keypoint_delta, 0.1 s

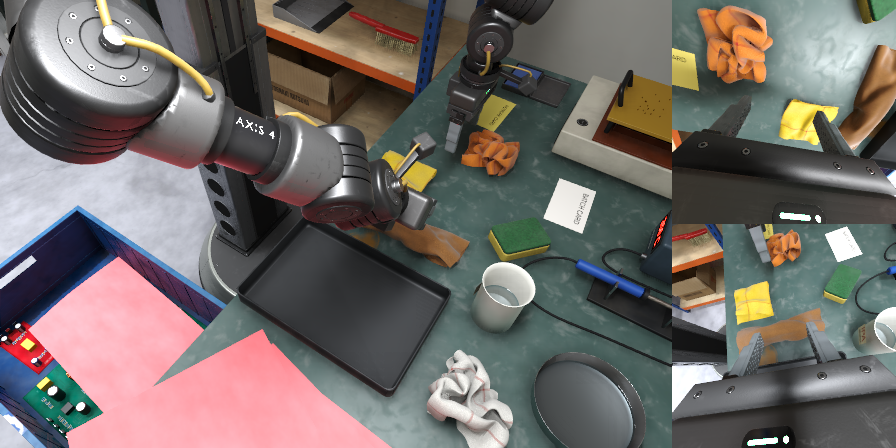R 116 565 486, 40 71 58, 82 0 -57, 60. L 248 621 709, 0 100 0, -57 0 -82, 87. Base. Camera 741, 0 79 61, 100 0 0

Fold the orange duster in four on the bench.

R500500500 L538495516498500496503500503 B500500500
